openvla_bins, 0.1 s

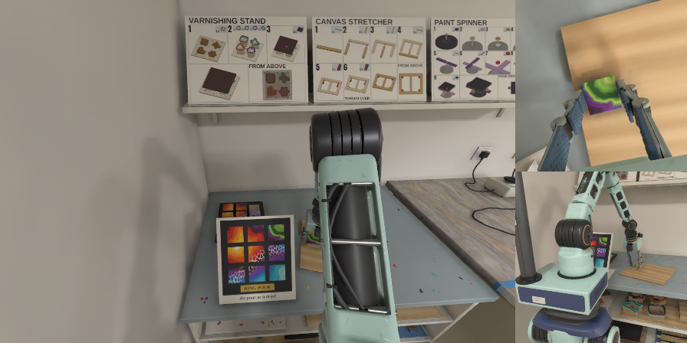R 232 274 824, 7 63 77, 98 9 -16, 52. Base. Camera 1585, 0 -85 -52

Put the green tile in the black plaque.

128 128 128 128 128 128 22 128 128 128
